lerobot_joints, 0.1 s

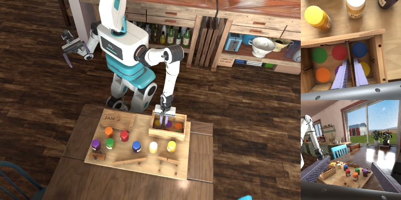R joints 10 24 18 144 -80 77 -6, 337 -89 376, 31 95 -7, 92 -31 -25, 128. L joints 164 43 120 133 5 -4 -42, 185 503 55, 12 7 -99, 53 -85 0, 18. Torso joints 340. Base. Camera 849 941 1325, -47 -40 -79, -67 75 2
{"right_j1.pos": 9.9, "right_j2.pos": 24.2, "right_j3.pos": 18.0, "right_j4.pos": 143.8, "right_j5.pos": -79.9, "right_j6.pos": 77.3, "right_j7.pos": -6.3, "right_grip.pos": 100, "left_j1.pos": 164.3, "left_j2.pos": 43.0, "left_j3.pos": 119.9, "left_j4.pos": 132.9, "left_j5.pos": 5.3, "left_j6.pos": -4.3, "left_j7.pos": -42.1, "left_grip.pos": 14, "t1.pos": 340.3, "forward.pos": 0.0, "left.pos": 0.0, "turn_left.pos": 0.0}

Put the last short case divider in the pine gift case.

{"right_j1.pos": 9.9, "right_j2.pos": 24.2, "right_j3.pos": 18.1, "right_j4.pos": 143.8, "right_j5.pos": -79.8, "right_j6.pos": 77.3, "right_j7.pos": -6.4, "right_grip.pos": 100, "left_j1.pos": 165.4, "left_j2.pos": 40.9, "left_j3.pos": 119.2, "left_j4.pos": 133.6, "left_j5.pos": 5.4, "left_j6.pos": -2.8, "left_j7.pos": -41.9, "left_grip.pos": 14, "t1.pos": 340.4, "forward.pos": 0.1, "left.pos": 0.0, "turn_left.pos": 0.0}
